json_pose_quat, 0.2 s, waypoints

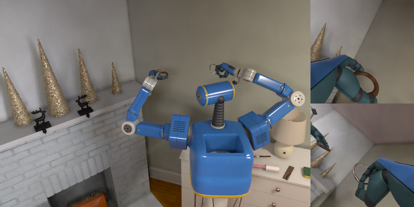R 404 -55 870, 54 54 -64, 46 45 77, 0, tips 18 37 105, 19 54 107, 6 45 62. L 401 314 875, 67 -67 -32, -73 -68 -10, 79, tips 15 0 125, 21 -88 126, 4 -98 125. Base. Camera -1142 232 1550, 86 8 -50, 5 -100 -6
{"right": {"position": [0.404, -0.055, 0.870], "rotation": [0.159, 0.350, 0.836, 0.391], "gripper": 0.000, "thumb": [0.018, 0.037, 0.105], "index": [0.019, 0.054, 0.107], "middle": [0.006, 0.045, 0.062]}, "left": {"position": [0.401, 0.314, 0.875], "rotation": [0.193, 0.732, -0.350, 0.551], "gripper": 0.079, "thumb": [0.015, 0.000, 0.125], "index": [0.021, -0.088, 0.126], "middle": [0.004, -0.098, 0.125]}, "base": [0.000, 0.000, 0.000]}

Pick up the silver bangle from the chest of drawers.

{"right": {"position": [0.408, -0.043, 0.869], "rotation": [0.156, 0.354, 0.839, 0.383], "gripper": 0.001, "thumb": [0.019, 0.047, 0.100], "index": [0.022, 0.041, 0.098], "middle": [0.006, 0.044, 0.063]}, "left": {"position": [0.405, 0.329, 0.871], "rotation": [0.196, 0.731, -0.348, 0.553], "gripper": 0.064, "thumb": [0.015, -0.007, 0.125], "middle": [0.004, -0.091, 0.125]}, "base": [-0.002, 0.067, 0.187]}
